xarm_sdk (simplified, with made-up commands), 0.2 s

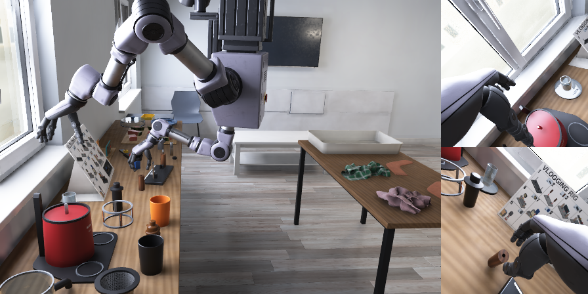R 497 -233 113, 1 0 -100, 87 50 0, 45, tips 15 16 124, 23 77 125, 5 77 126, -11 40 66, -27 38 60. L 517 347 406, 0 0 -100, -100 0 0, 96, tips 15 12 123, 26 -105 124, 5 -106 125, -16 -106 122, -40 -102 103. Base. Camera -185 1430 743, 17 -95 -28, -98 -18 3
right.set_servo_cartesian([497.4, -232.9, 112.7, 179.8, 0.4, 119.9])
right.set_gripper_position(401)
right.move_thumb(15.1, 16.4, 124.2)
right.move_index(23.2, 76.6, 125.3)
right.move_middle(5.0, 76.9, 125.6)
right.move_ring(-11.3, 40.3, 65.7)
right.move_little(-27.1, 37.9, 59.5)
left.set_servo_cartesian([516.8, 347.0, 405.9, 180.0, 0.0, -90.0])
left.set_gripper_position(850)
left.move_thumb(15.0, 12.0, 123.1)
left.move_index(25.9, -105.4, 124.4)
left.move_middle(5.0, -106.2, 125.3)
left.move_ring(-16.1, -106.3, 121.7)
left.move_little(-39.7, -102.0, 103.2)
base.move(0.0, 0.0, 0.0)

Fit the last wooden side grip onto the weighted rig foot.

right.set_servo_cartesian([497.3, -233.4, 112.1, 180.0, 0.0, 119.9])
right.move_thumb(15.1, 15.8, 124.2)
right.move_index(23.3, 76.6, 125.3)
right.move_middle(5.0, 76.8, 125.7)
right.move_ring(-11.6, 40.6, 65.1)
right.move_little(-27.4, 37.8, 59.6)
left.set_servo_cartesian([517.0, 347.0, 406.2, 180.0, 0.0, -90.0])
base.move(0.0, -0.1, 0.0)
